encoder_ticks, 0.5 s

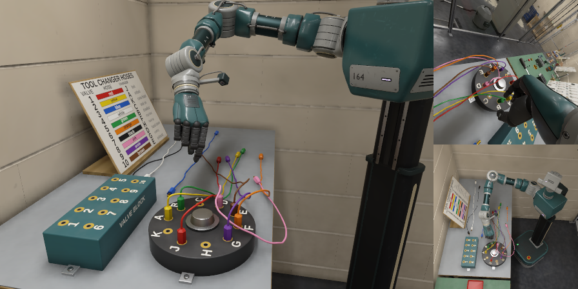R joints 107 48 -125 99 -55 36 126, 537 -114 155, 10 -3 -99, 16 99 -1, 18, tips 15 24 124, 15 70 125, 6 44 75, -10 40 67, -21 39 60. Torso joints 780. Base. Camera 808 504 404, -45 -83 -32, -88 47 1
3260,2597,631,3176,1418,2461,3477,18,15,24,124,15,70,125,6,44,75,-10,40,67,-21,39,60,780,0,0,2048

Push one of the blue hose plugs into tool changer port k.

3194,2700,699,3187,1398,2473,3168,18,15,24,124,15,70,125,6,43,75,-10,40,67,-22,39,59,780,0,0,2048
